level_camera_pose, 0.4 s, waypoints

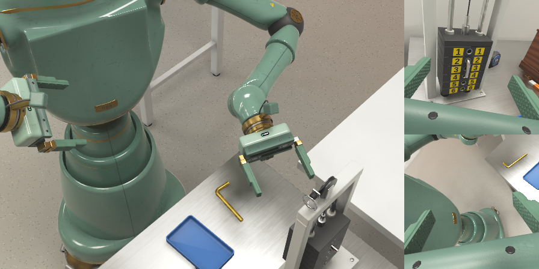R -246 854 689, 60 64 48, 33 35 -88, 110. L 170 1062 674, 34 13 -93, -94 5 -34, 110. Camera 1230, 0 80 60, 100 0 0
R439713422560564548533535412110 L542766418534513407406505466110

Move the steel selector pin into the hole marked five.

L540775410570516430429503430110
